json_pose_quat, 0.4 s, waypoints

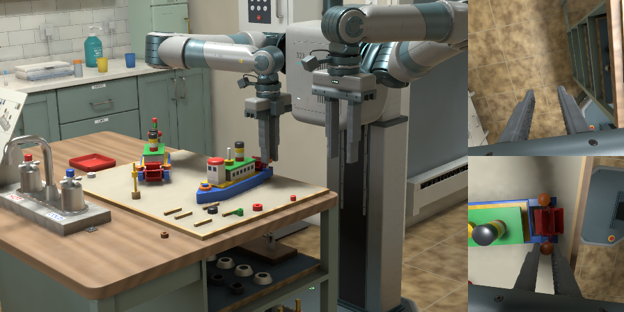R 416 88 81, 0 0 -100, -100 4 0, 20. L 624 500 210, 0 0 -100, -4 -100 0, 40. Base. Camera 1738 1391 611, -65 -71 -27, -73 68 -3
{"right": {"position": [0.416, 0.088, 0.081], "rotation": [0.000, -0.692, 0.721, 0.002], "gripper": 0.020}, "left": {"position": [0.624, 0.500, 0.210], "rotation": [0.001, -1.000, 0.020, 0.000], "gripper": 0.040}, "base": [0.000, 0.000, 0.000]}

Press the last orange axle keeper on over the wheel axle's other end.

{"right": {"position": [0.417, 0.084, 0.070], "gripper": 0.000}}
